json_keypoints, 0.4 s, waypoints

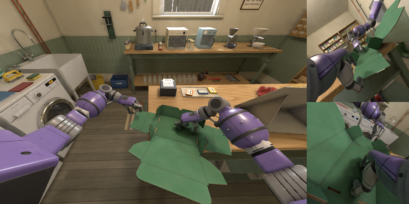R 491 -27 879, -13 -2 -99, -2 100 -2, 30, tips 16 16 107, 16 78 107, 6 43 74, -10 40 66. L 497 267 907, 7 -48 -87, -14 86 -49, 25, tips 16 -19 108, 16 -75 109, 6 -44 73, -10 -40 65. Base. Head 20 42. Camera 136 29 1379, 69 26 -67, 35 -94 0
{"right": {"points": [506.3, -24.5, 998.2, 491.5, -51.7, 879.7, 490.7, -2.0, 878.8], "thumb": [15.6, 15.8, 106.8], "index": [15.9, 77.9, 107.4], "middle": [6.1, 43.3, 74.5], "ring": [-10.1, 40.4, 65.8]}, "left": {"points": [487.8, 325.0, 1011.6, 493.6, 286.7, 895.8, 499.7, 247.6, 917.9], "thumb": [15.6, -19.0, 107.8], "index": [16.0, -75.1, 109.3], "middle": [6.2, -43.6, 72.6], "ring": [-9.8, -40.2, 64.5]}, "base": [0.0, 0.0, 0.000], "head": [0.356, 0.738]}

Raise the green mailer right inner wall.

{"right": {"points": [506.6, -24.7, 989.1, 491.0, -53.5, 870.8, 490.0, -1.2, 869.7], "thumb": [13.6, 15.9, 106.8], "index": [14.9, 82.1, 109.4], "middle": [6.1, 43.3, 74.6], "ring": [-10.1, 40.4, 65.9]}, "left": {"points": [487.8, 330.2, 977.3, 494.1, 288.6, 862.2, 500.6, 247.0, 888.3], "thumb": [15.6, -16.0, 106.8], "index": [16.0, -78.1, 107.3], "middle": [6.2, -43.6, 74.6], "ring": [-9.8, -40.2, 66.5]}, "base": [-0.1, 0.2, 0.000], "head": [0.357, 0.737]}
